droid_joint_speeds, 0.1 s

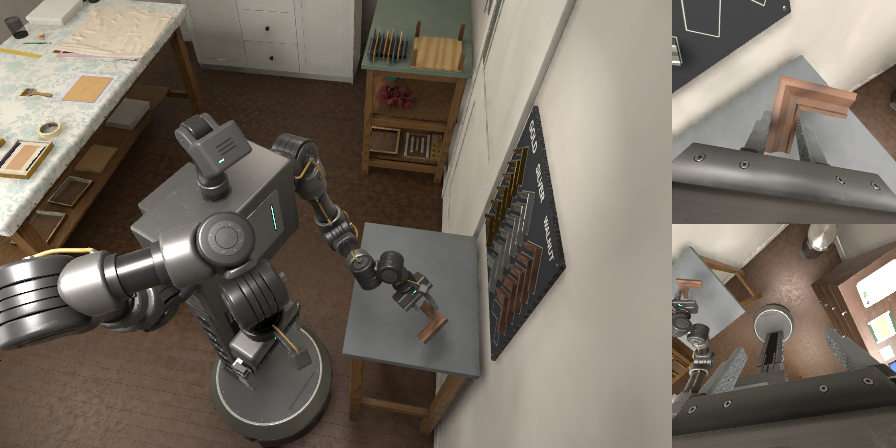R joints 163 25 -125 107 -77 61 158, 394 -233 1476, 0 0 -100, 0 -100 0, 110. L joints 10 13 -31 115 57 -78 -52, 546 251 984, 67 8 -73, -29 -88 -36, 35. Torso joints 900. Base. Camera 643 -410 2198, -34 52 -79, 84 54 -1

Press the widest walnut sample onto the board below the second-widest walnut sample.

[-0.02, -0.03, 0.00, -0.03, 0.00, 0.01, 0.00, 0.00, -0.09, 0.05, 0.08, -0.15, -0.54, 1.14, 0.35, 0.77, -0.001, 0.000, 0.000, 0.00]
